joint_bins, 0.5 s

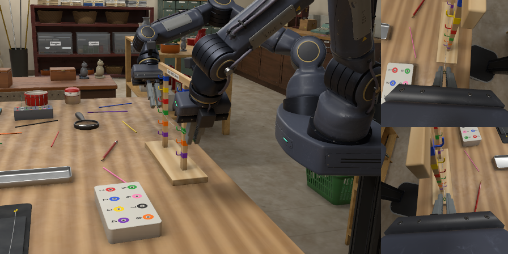R joints 15 60 41 71 -16 65 -87, 549 -17 130, -18 62 -76, 96 28 0, 7. L joints 32 24 7 99 11 53 -107, 452 310 131, 15 -48 -87, -96 -29 0, 7. Torso joints 527. Base. Camera 494 1272 434, -4 -96 -28, -100 3 3

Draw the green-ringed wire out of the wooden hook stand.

119 132 128 106 129 143 130 18 123 130 128 110 125 143 137 17 128 128 128 128
